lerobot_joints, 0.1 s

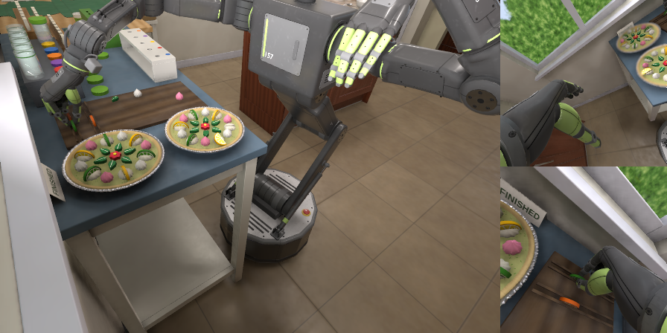R joints 99 36 -108 71 72 -56 55, 667 -255 897, 0 0 -100, 98 -19 0, 0, tips 15 37 125, 16 55 126, 7 43 74, -10 40 66, -22 39 59. L joints 113 77 -51 128 104 -112 53, 297 307 1145, 0 0 -100, -100 0 0, 96, tips 15 12 123, 21 -106 124, 4 -106 125, -13 -107 122, -28 -104 102. Torso joints 339. Base. Camera 809 503 1339, -57 -47 -68, -69 72 8
{"right_j1.pos": 99.3, "right_j2.pos": 36.0, "right_j3.pos": -107.6, "right_j4.pos": 70.5, "right_j5.pos": 71.5, "right_j6.pos": -56.3, "right_j7.pos": 54.7, "right_grip.pos": 0, "right_thumb_x.pos": 15.0, "right_thumb_y.pos": 37.1, "right_thumb_z.pos": 124.7, "right_index_x.pos": 16.4, "right_index_y.pos": 55.3, "right_index_z.pos": 126.3, "right_middle_x.pos": 6.6, "right_middle_y.pos": 43.4, "right_middle_z.pos": 74.2, "right_ring_x.pos": -9.7, "right_ring_y.pos": 40.4, "right_ring_z.pos": 65.6, "right_little_x.pos": -21.6, "right_little_y.pos": 39.5, "right_little_z.pos": 59.0, "left_j1.pos": 112.9, "left_j2.pos": 76.6, "left_j3.pos": -50.8, "left_j4.pos": 127.7, "left_j5.pos": 103.6, "left_j6.pos": -112.0, "left_j7.pos": 52.6, "left_grip.pos": 100, "left_thumb_x.pos": 15.1, "left_thumb_y.pos": 12.0, "left_thumb_z.pos": 123.1, "left_index_x.pos": 21.1, "left_index_y.pos": -105.7, "left_index_z.pos": 124.2, "left_middle_x.pos": 4.0, "left_middle_y.pos": -106.2, "left_middle_z.pos": 125.3, "left_ring_x.pos": -12.5, "left_ring_y.pos": -106.9, "left_ring_z.pos": 121.5, "left_little_x.pos": -28.1, "left_little_y.pos": -104.4, "left_little_z.pos": 102.2, "t1.pos": 338.5, "forward.pos": 0.0, "left.pos": 0.0, "turn_left.pos": 0.0}

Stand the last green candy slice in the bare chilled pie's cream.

{"right_j1.pos": 100.3, "right_j2.pos": 36.1, "right_j3.pos": -106.9, "right_j4.pos": 70.5, "right_j5.pos": 72.3, "right_j6.pos": -57.5, "right_j7.pos": 53.8, "right_grip.pos": 0, "right_thumb_x.pos": 16.0, "right_thumb_y.pos": 47.1, "right_thumb_z.pos": 121.2, "right_index_x.pos": 17.8, "right_index_y.pos": 45.8, "right_index_z.pos": 121.7, "right_middle_x.pos": 6.6, "right_middle_y.pos": 43.4, "right_middle_z.pos": 71.2, "right_ring_x.pos": -9.7, "right_ring_y.pos": 40.4, "right_ring_z.pos": 63.1, "right_little_x.pos": -20.6, "right_little_y.pos": 39.5, "right_little_z.pos": 57.0, "left_j1.pos": 112.9, "left_j2.pos": 76.6, "left_j3.pos": -50.7, "left_j4.pos": 127.7, "left_j5.pos": 103.6, "left_j6.pos": -112.0, "left_j7.pos": 52.6, "left_grip.pos": 100, "left_thumb_x.pos": 15.1, "left_thumb_y.pos": 12.0, "left_thumb_z.pos": 123.1, "left_index_x.pos": 21.1, "left_index_y.pos": -105.6, "left_index_z.pos": 124.2, "left_middle_x.pos": 4.0, "left_middle_y.pos": -106.2, "left_middle_z.pos": 125.3, "left_ring_x.pos": -12.5, "left_ring_y.pos": -106.9, "left_ring_z.pos": 121.5, "left_little_x.pos": -28.1, "left_little_y.pos": -104.4, "left_little_z.pos": 102.2, "t1.pos": 338.5, "forward.pos": 0.0, "left.pos": 0.0, "turn_left.pos": 0.0}
